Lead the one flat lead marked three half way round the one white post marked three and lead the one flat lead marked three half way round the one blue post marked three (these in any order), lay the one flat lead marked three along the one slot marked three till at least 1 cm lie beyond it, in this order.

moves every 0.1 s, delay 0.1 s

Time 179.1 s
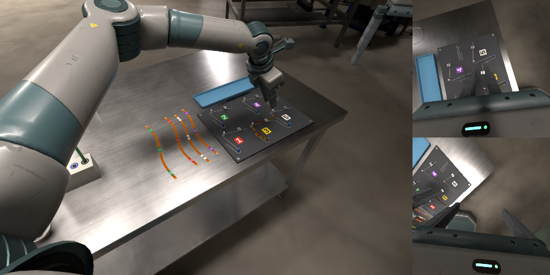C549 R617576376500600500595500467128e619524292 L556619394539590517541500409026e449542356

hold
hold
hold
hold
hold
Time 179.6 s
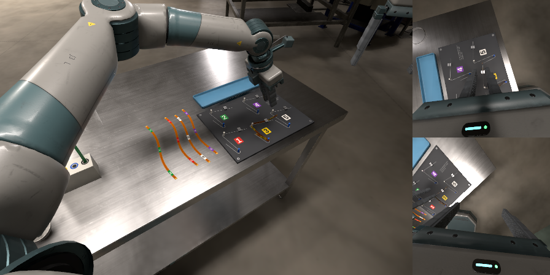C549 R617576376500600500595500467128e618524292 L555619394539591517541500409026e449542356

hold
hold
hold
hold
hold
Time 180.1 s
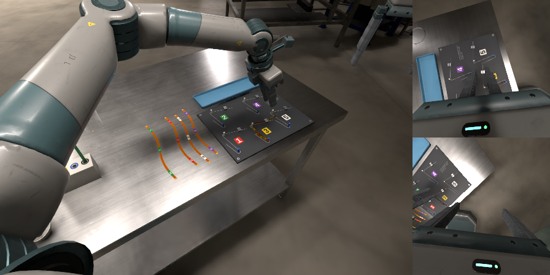C549 R617576376500600500595500467128e619524292 L555619394539591517541500409026e449542356

done
